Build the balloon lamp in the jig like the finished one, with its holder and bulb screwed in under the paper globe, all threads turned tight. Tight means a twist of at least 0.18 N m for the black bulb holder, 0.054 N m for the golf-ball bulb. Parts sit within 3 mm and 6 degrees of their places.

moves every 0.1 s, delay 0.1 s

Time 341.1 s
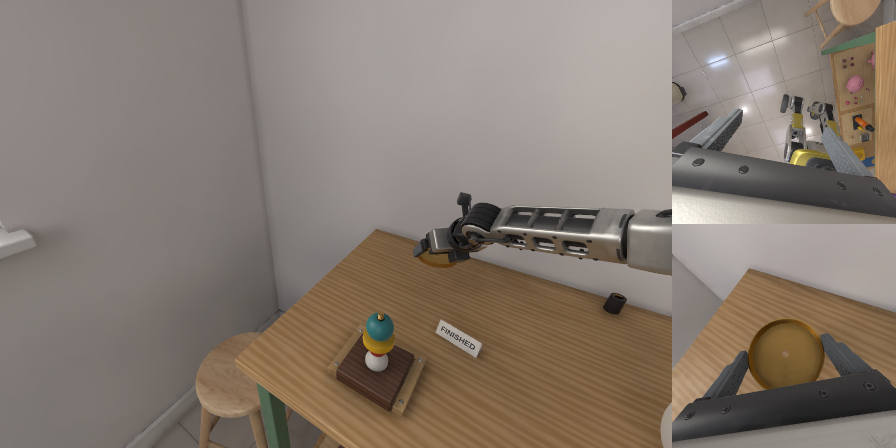C528 R561599397489573567599500516099e607536301 L417541251500600500590500545110e380514196

R465478459500481500500
R466480457499481500500
R466482457499481500500
R466483456500481501500
R467484455500481501500
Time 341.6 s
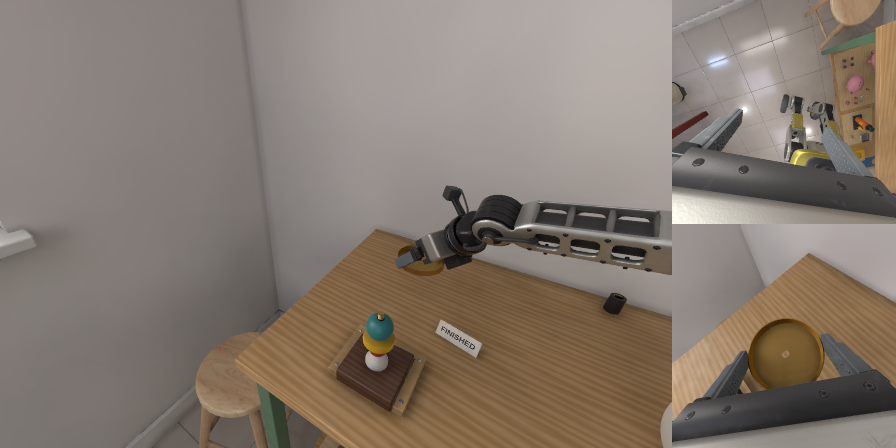C528 R543588374467574559587500549099e614535292 L417541251500600500590500545110e380514196

R467486454499481500500
R467488453499481500500
R468491452500482500500
R469494452500482500500
R475500460500485500500
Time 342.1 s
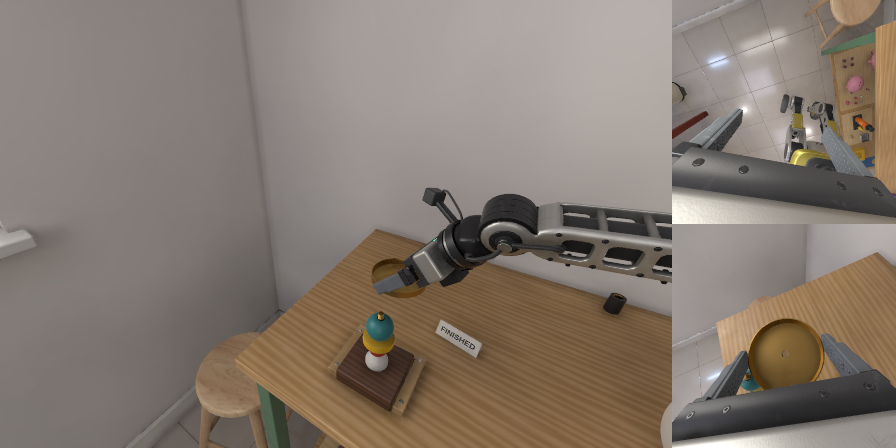C528 R526581349449573545566499575099e616535288 L417541251500600500590500545110e380514196

R482506470499488500500
R490507483499493501500
hold
hold
hold
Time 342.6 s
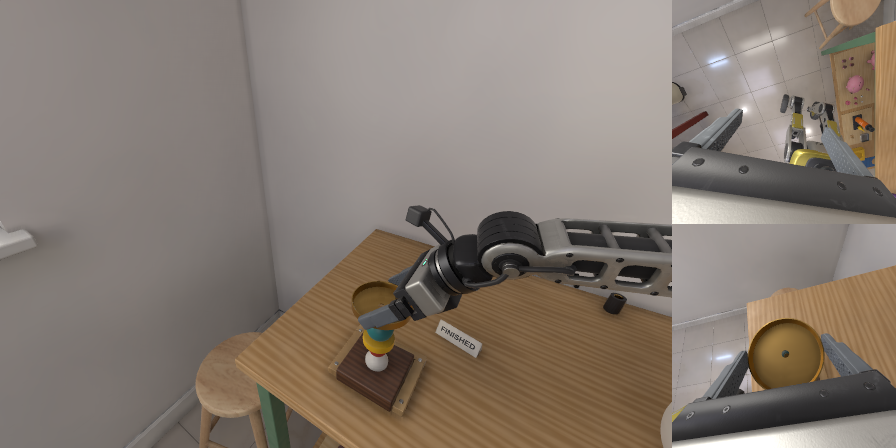C528 R520583338443573537554501584099e616535288 L417541251500600500590500545110e380514196

hold
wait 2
R500504500
R500507499
R500509499
R500508500
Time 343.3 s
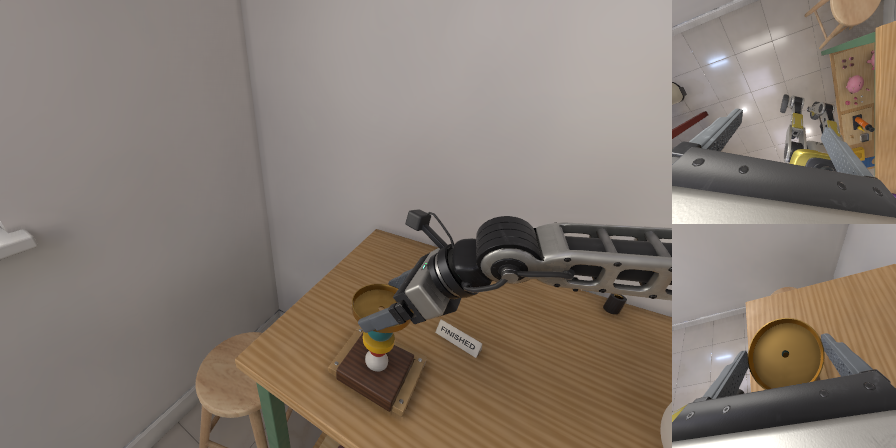C528 R520585338443573537555501584099e616535288 L417541251500600500590500545110e380514196

R500510500
R500510500
R500507500
hold
hold
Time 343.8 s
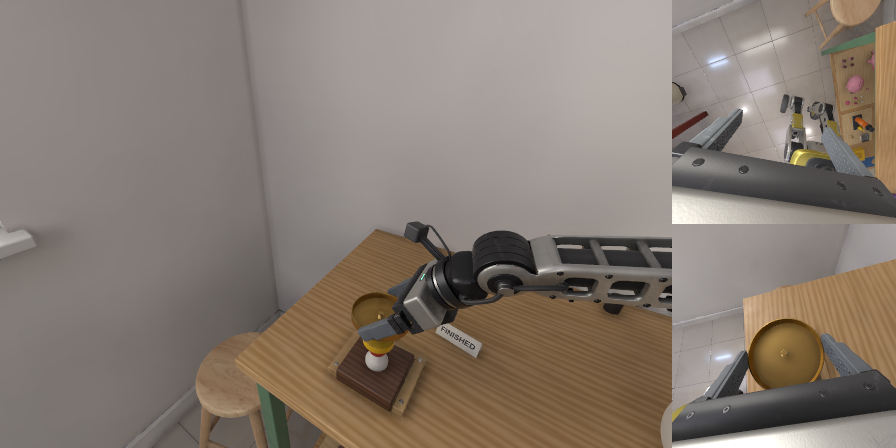C528 R520589338443573537555501584099e616536289 L417541251500600500590500545110e380514196

hold
R500499500500500499511
hold
hold
hold
R504495497
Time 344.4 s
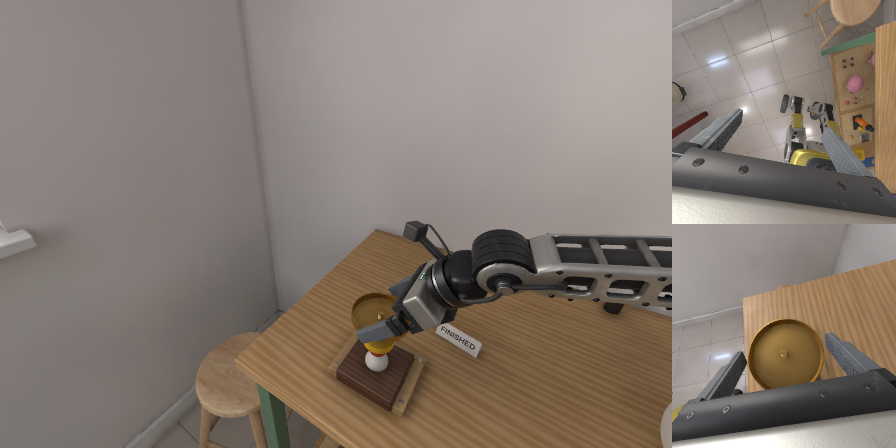C528 R520589338443574537555500584110e616536289 L417541251500600500590500545110e380514196

R511486493
R520481497500503500500
R528484509500510501500
R533490521500515500500
R537496529500517500500
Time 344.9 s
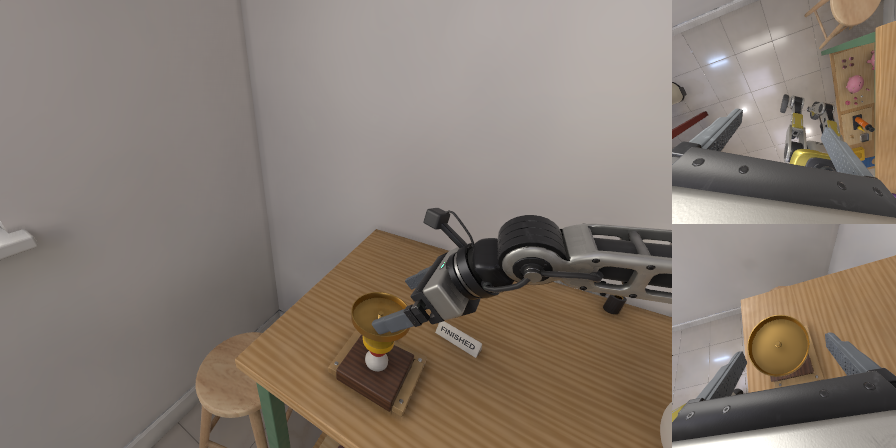C528 R530582339447573542562500578110e621534279 L417541251500600500590500545110e380514196

R539499532500518500500
R541501531500519500500
R541502529501519500460e503501493
R542503528501519500460e502502495
R543504527500519500465e501502497
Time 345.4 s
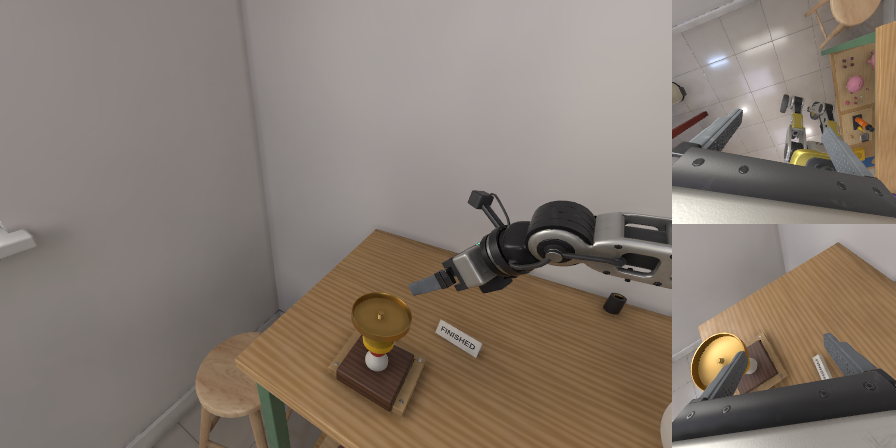C528 R551582356464573558585500553074e622534274 L417541251500600500590500545110e380514196

R544505525500519499500e502500497
R545506523500519499500e502500497
R546506521500519500500e502500498
R547507519500518500500e501500499
R547507518500518500500e501500500
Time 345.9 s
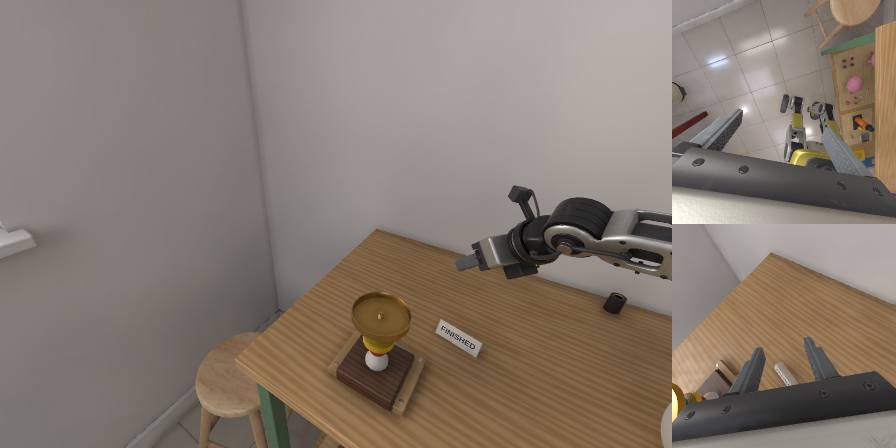C528 R575585368486574566598501520054e623534273 L417540251500600500590500545110e380514196

R547508516500519499500e500501502
R547508514500519499500e500501503
R548509512500519500500e499500504
R549509510500519500500e499500505
R548510508500518499500e498500506
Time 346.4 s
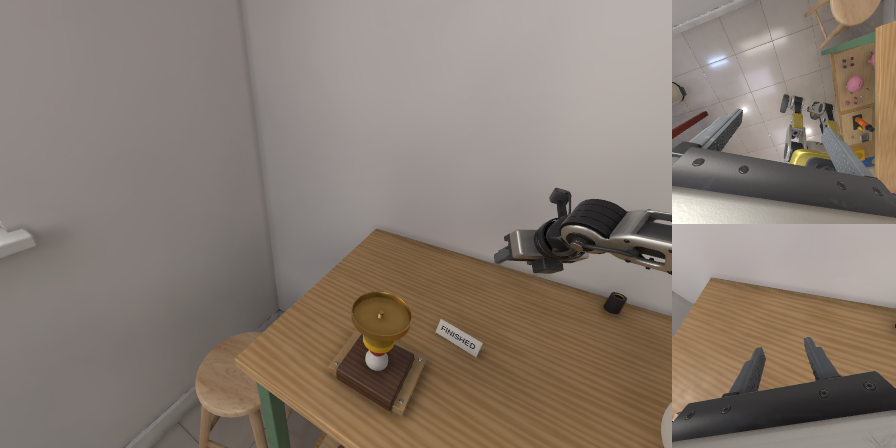C528 R601589376510574567599500485054e622534274 L417540251500600500590500545110e380514196

R548510507500518499500e498501507
R549511505501519500500e498501508
R549512503501519500500e497501509
R548512501500519500500e496501511
R548513499500519500500e494501511
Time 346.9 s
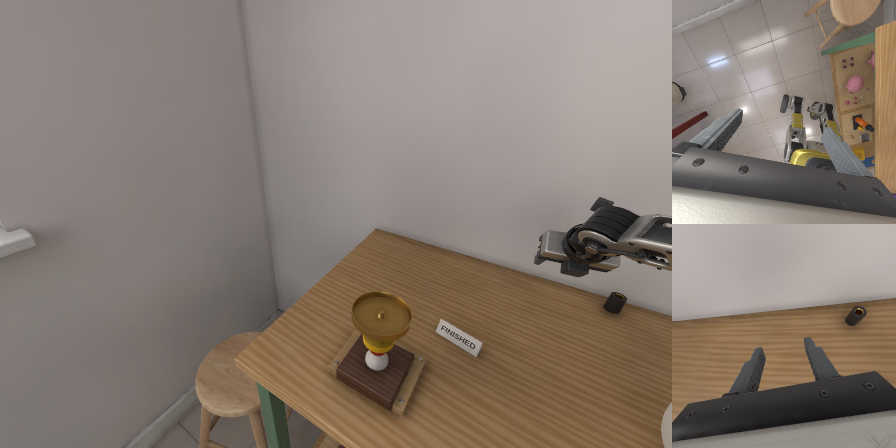C528 R627595379532573560588500453054e621534279 L417540251500600500590500545110e380514196

R548514498500518499500e494501513
R548514496500518499500e492502515
R547516495500519500500
R546518493500519500500
R539518493500517500500
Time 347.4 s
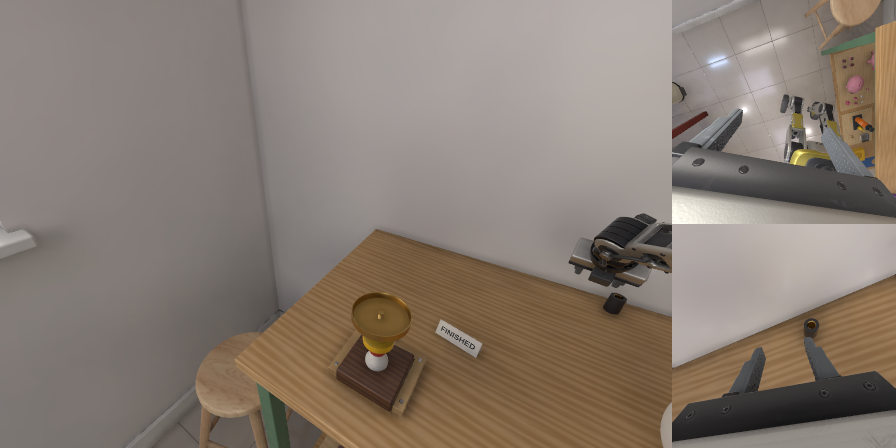C528 R653604378551574545566500425054e617536288 L417541251500600500590500545110e380514196

R529517495500513500500
R518513498500508499500
R507506499500504499500
hold
hold
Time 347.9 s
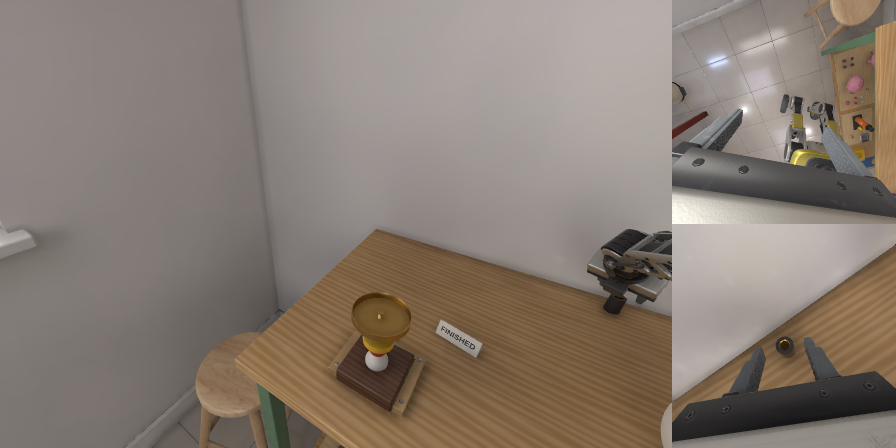C528 R664610376558573536552500415054e612539294 L417541251500600500590500545110e380514196

hold
hold
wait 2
R504512503
R508524506
R508526507
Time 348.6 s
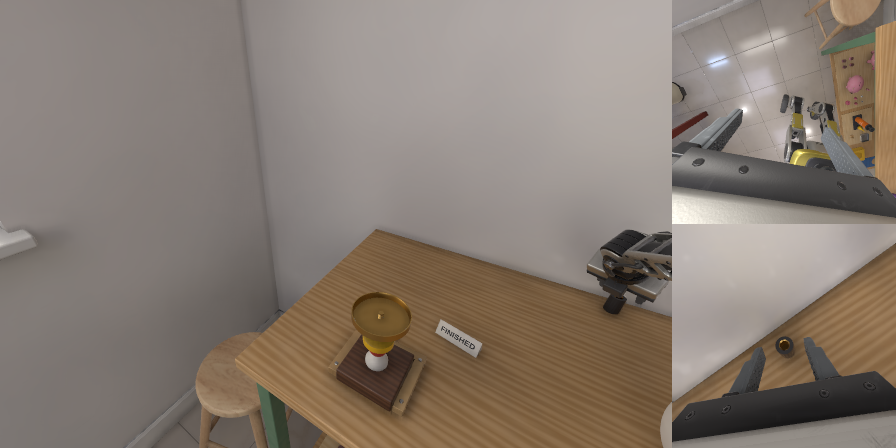C528 R665614377558573536552500415054e609542298 L417541251500600500590500545110e380514196

R506520504
R504513502
R503507501
R501503501
hold
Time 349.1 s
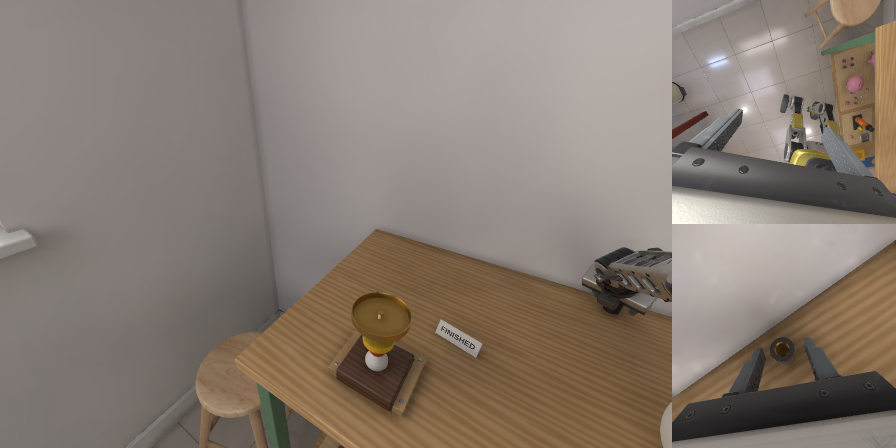C528 R668622378558573536552500415054e603550303 L417541251500600500590500545110e380514196

hold
R500500500500500500460
R500500500500500500460
R500500500500500500463
hold
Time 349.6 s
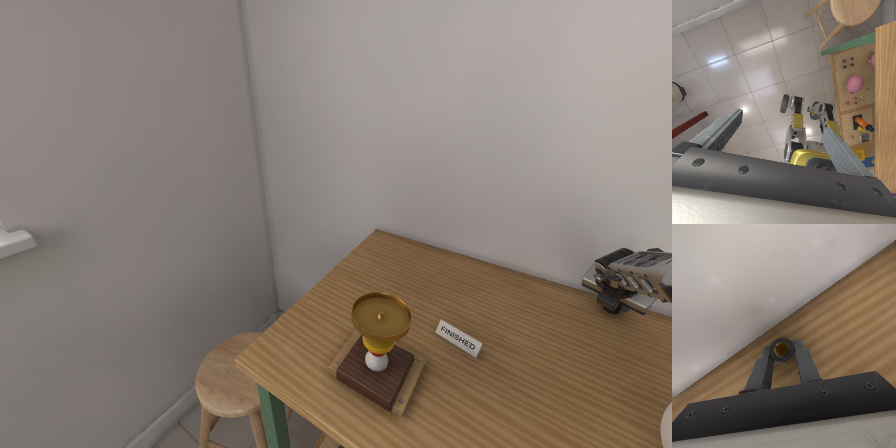C528 R668622378558573536552500415028e603550303 L417541251500600500590500545110e380514196

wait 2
R500493500
R498486501
R486479503500498500500
R471476505500495500500
R459476506500494501500
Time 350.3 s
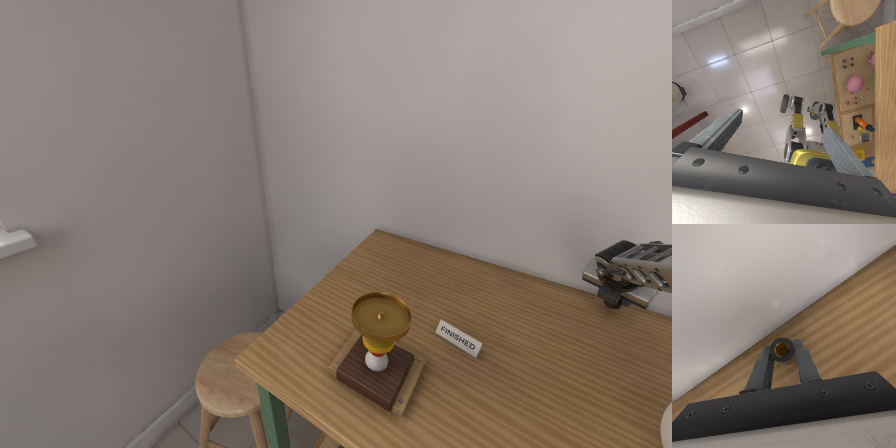C528 R664615379557573537554500416028e609541298 L417541251500600500590500545110e380514196

R451478506500493501500
R447480505500492500500
R446481503500492500500
R445483501500492500500
R444484500500492500500
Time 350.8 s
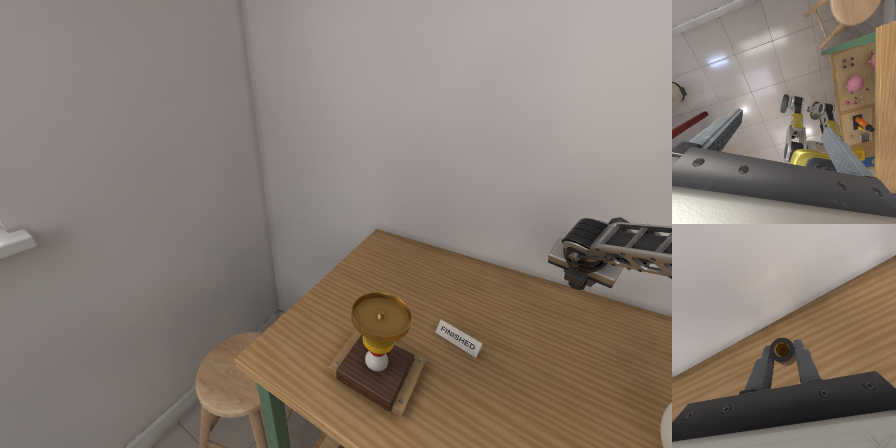C528 R637603381552573544565500424028e615536290 L417541251500600500590500545110e380514196

R445485498499493500500
R445485496499492500500
R445485494500492500500
R445486492500492500500
R445486490500492501500
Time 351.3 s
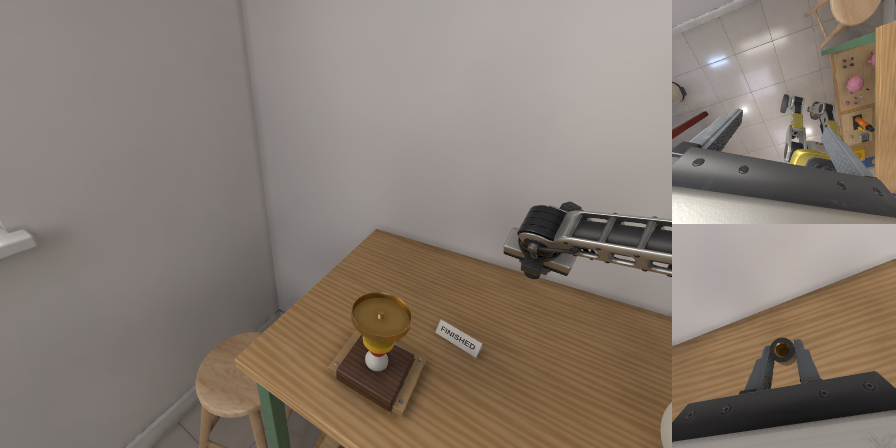C528 R607595379545573551575500434028e615536290 L417541251500600500590500545110e380514196

R446486489499492501500
R447486487499492500500
R447487485500492500500e492496512 Le500501500
R447487483500492500500
R447486482500491500500
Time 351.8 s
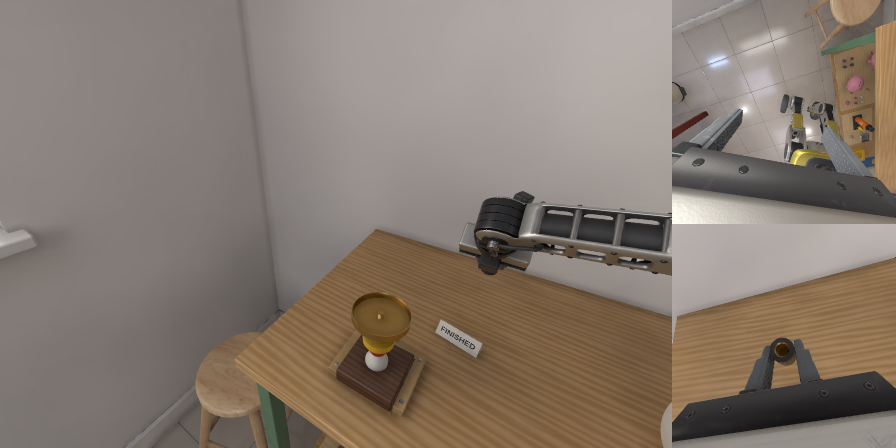C528 R578587372537573558584500446028e612535295 L417541251500600500590500545110e380514196

R448488479499491500500
R450488478499492500500
R450488476500492500500
R450489475500491500500e479493521
R452490472500491500500e476492522
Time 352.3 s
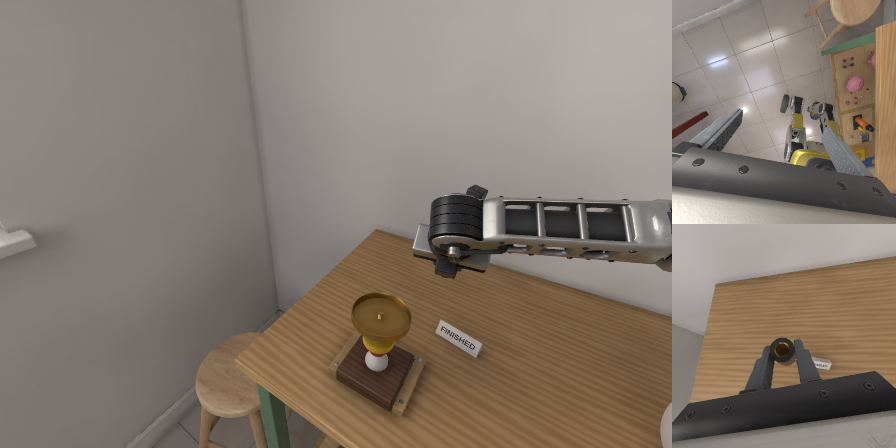C528 R551580360527573563592500461028e603533305 L417541251500600500590500545110e380514196

R453491470500491500500e472493523
R454495467499491500500e470493523
R456498467499491501500
R466504472500493500500
R477510479500495500500
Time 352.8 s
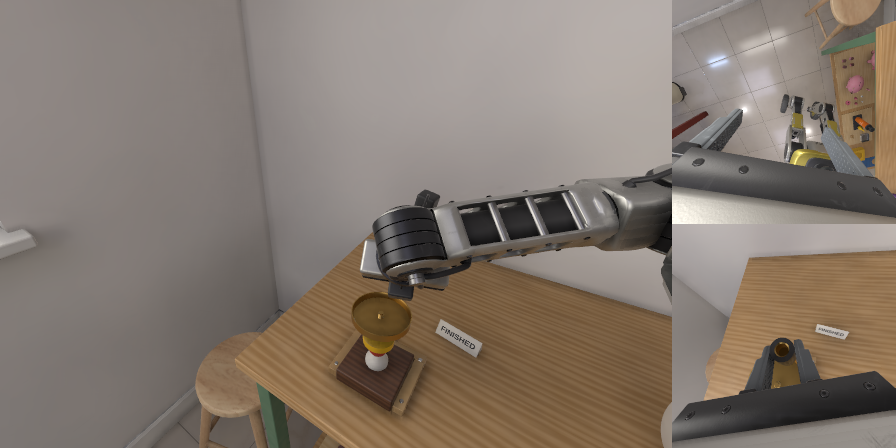C528 R526577343516573566597500476028e587529317 L417540251500600500590500545110e380514196

R488510489500497500500
hold
hold
hold
hold
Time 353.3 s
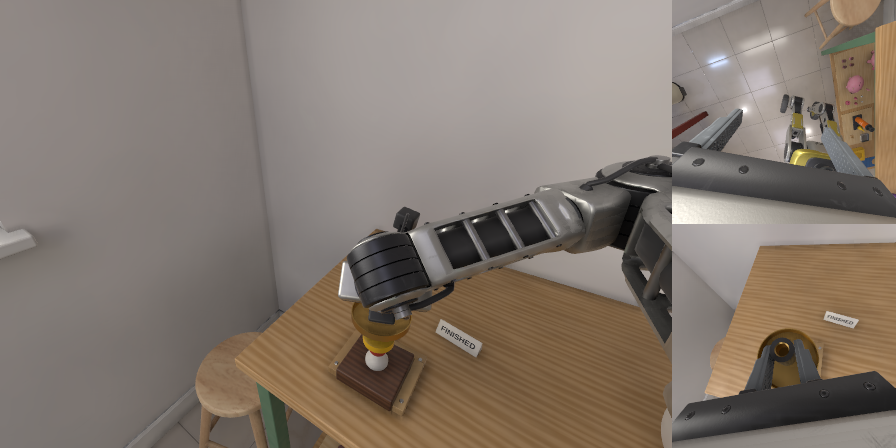C528 R522580339514573567598500480028e584531319 L417540251500600500590500545110e380514196

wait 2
R499503500
R499507500
R499509500
R499509500
R500506500
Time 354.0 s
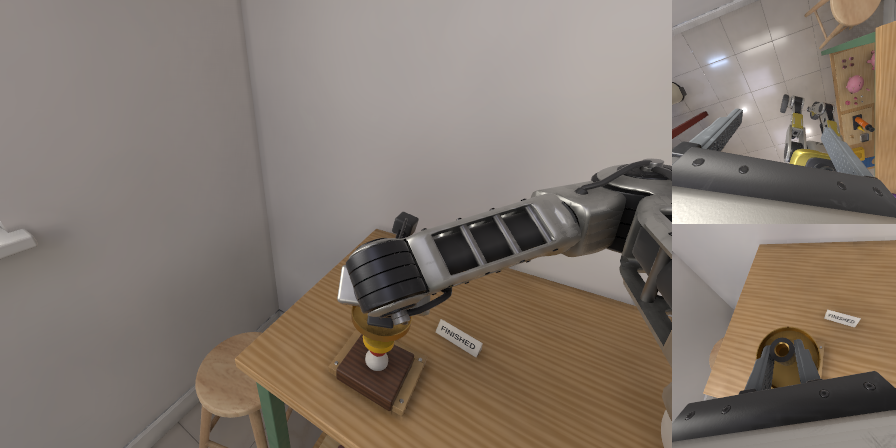C528 R521583339514573567598500480028e583532319 L417540251500600500590500545110e380514196

R500503500
hold
hold
R500502501499500500511
hold
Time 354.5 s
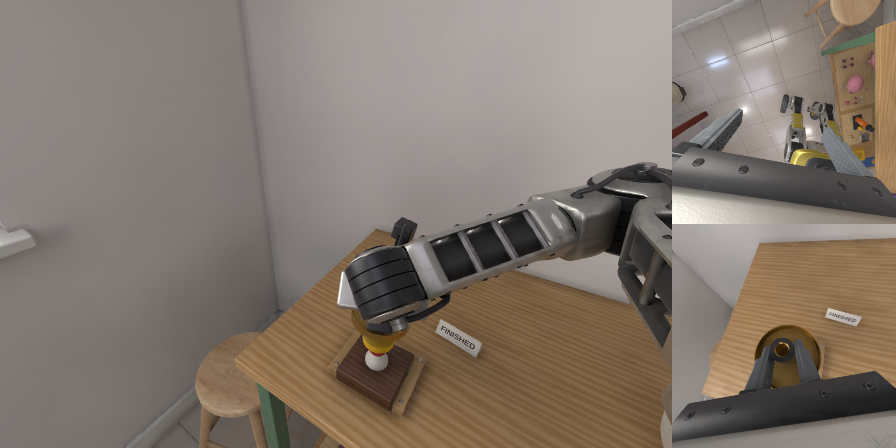C528 R521584339514573567598500480029e583532319 L417540251500600500590500545110e380514196

hold
hold
R500500499497500501500
R500500499490500502500
R500499499485500503500
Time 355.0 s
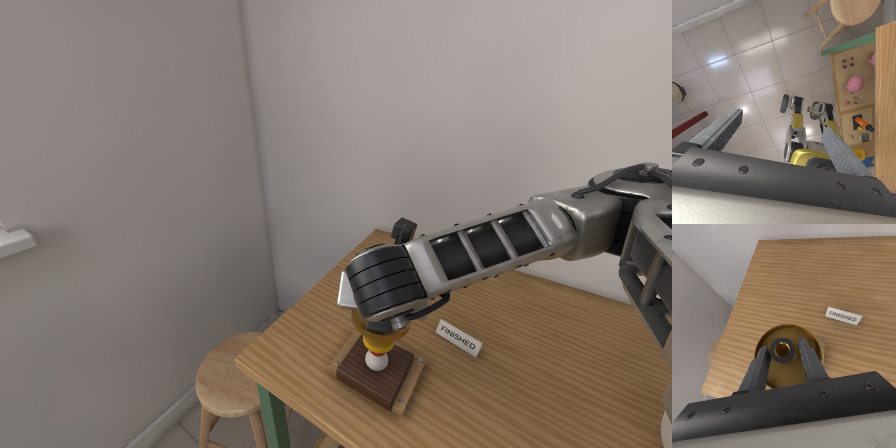C528 R521584339513576564598500480039e585532318 L417540251500600500590500545110e380514196

R500500499484500503500
R499501499484500504500
R499502499484500504500
R500502498484500503500
R500503498484500503500
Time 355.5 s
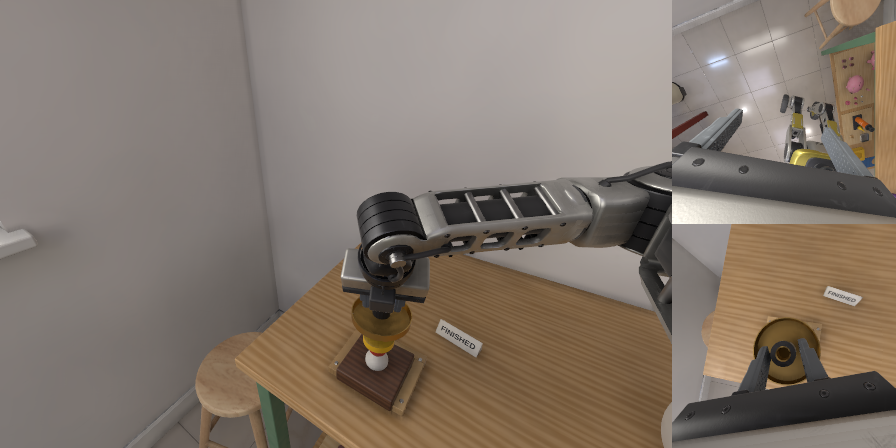C528 R521585338508592538598500480039e589531316 L417540251500600500590500545110e380514196

R500503499483500504500
R499502499483500504500e504497498
R499502499484500504500
R499502499484500504500
R500502499487489502500
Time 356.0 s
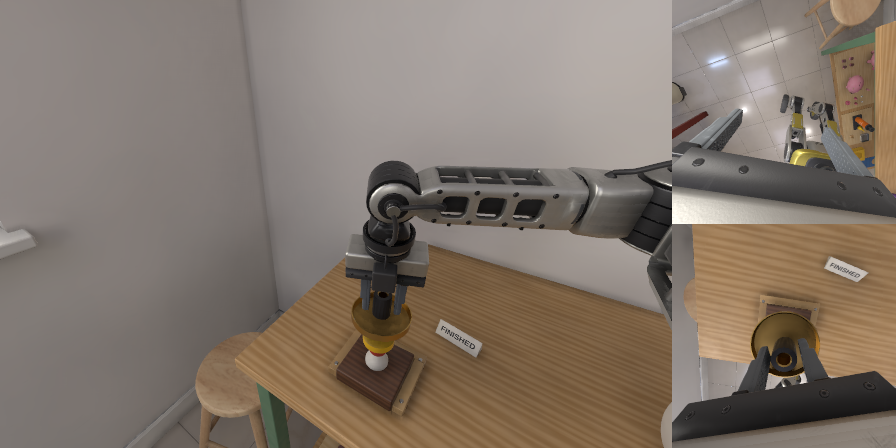C528 R521586338501600508598500480039e590531315 L417540251500600500590500545110e380514196

R501501499494469500500
R500500499499455500500
R500500500501450500500
R500500500501450500500
R500500500500450500500e500498500
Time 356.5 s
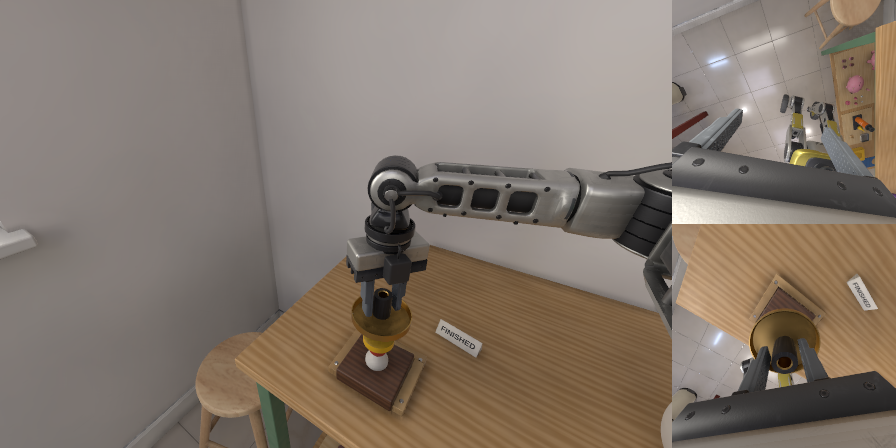C528 R521586337500600500589500545039e590532315 L417540251500600500590500545110e380514196

R500500500500450500500
R500500500500450501500
R500501500500450500500
R500500500500450500500
R500500500500450500500
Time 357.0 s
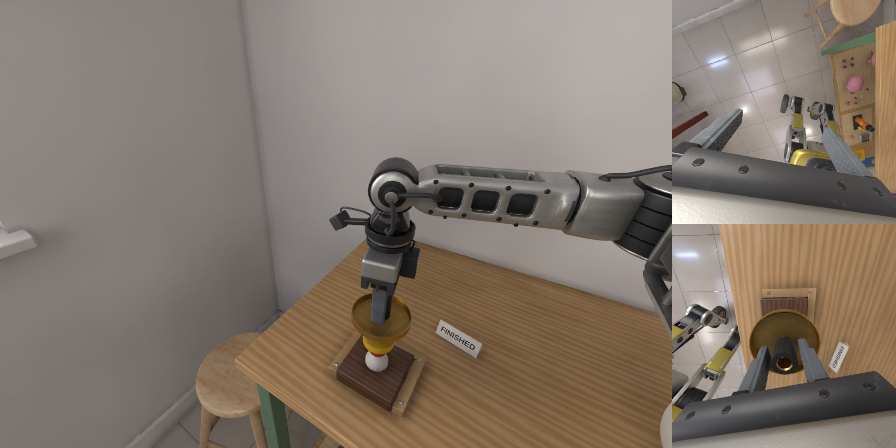C528 R521587337500600500518500598039e590533315 L417541251500600500590500545110e380514196

R500500500500450501500e501498499
R500500500500450500500
R500500500500450500500
R500500500500450500500
R500500500500450500500
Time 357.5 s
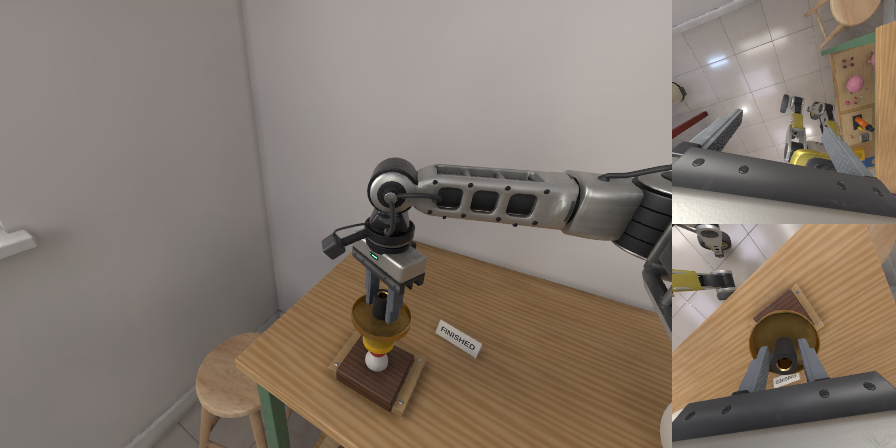C528 R521587337500600500432500573039e590533315 L417541251500600500590500545110e380514196

R500500500500461500500
R500500500500481500500
hold
hold
R500500500500500500479
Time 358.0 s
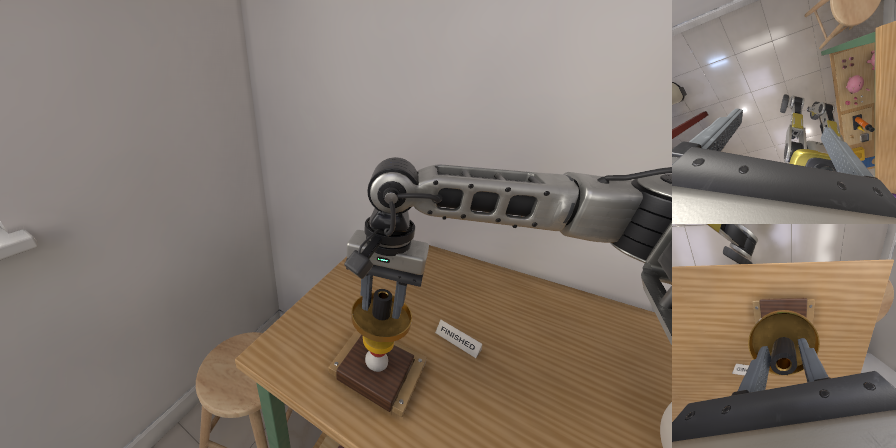C528 R521587337500600500407500537039e590533315 L417541251500600500590500545110e380514196

hold
hold
hold
R500500500499504500500
R500500500500522500500e499497500
